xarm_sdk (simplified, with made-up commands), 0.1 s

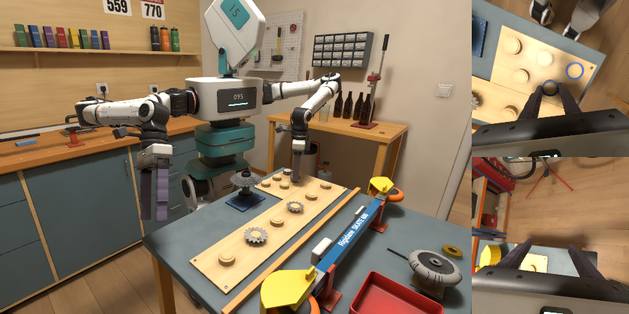R 493 -495 132, 44 -25 -86, -90 -12 -42, 96. L 381 136 26, 0 0 -100, -66 75 0, 42. Base. Camera 1025 -619 481, -77 53 -36, 57 82 0
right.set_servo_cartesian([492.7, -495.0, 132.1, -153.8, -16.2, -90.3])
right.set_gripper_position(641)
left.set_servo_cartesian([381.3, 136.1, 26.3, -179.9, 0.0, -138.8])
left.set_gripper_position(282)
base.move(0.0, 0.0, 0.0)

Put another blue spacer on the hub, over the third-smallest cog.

right.set_servo_cartesian([492.6, -495.0, 131.8, -153.8, -16.2, -90.3])
left.set_servo_cartesian([381.5, 132.1, 39.2, -179.0, 0.6, -138.8])
left.set_gripper_position(217)
